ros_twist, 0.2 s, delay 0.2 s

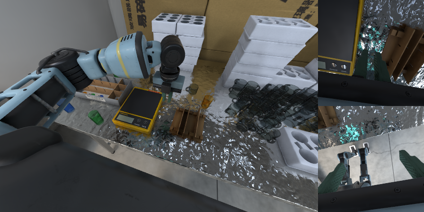R 327 -257 323, 0 0 -100, 0 -100 0, 110. L 523 87 119, 0 1 -100, -1 -100 -1, 14. Base. Head 18 52. Camera 208 23 474, 59 19 -79, 30 -95 0

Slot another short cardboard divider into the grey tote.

right_twist: {linear: {x: 0.000, y: 0.000, z: 0.000}, angular: {x: 0.00, y: 0.00, z: 0.00}}
right_gripper: {position: 0.110}
left_twist: {linear: {x: -0.041, y: -0.239, z: -0.014}, angular: {x: 0.01, y: 0.00, z: -0.05}}
left_gripper: {position: 0.014}
cmd_vel: {linear: {x: 0.000, y: 0.000}, angular: {z: 0.00}}
head: {pan: 0.00, tilt: 0.00}
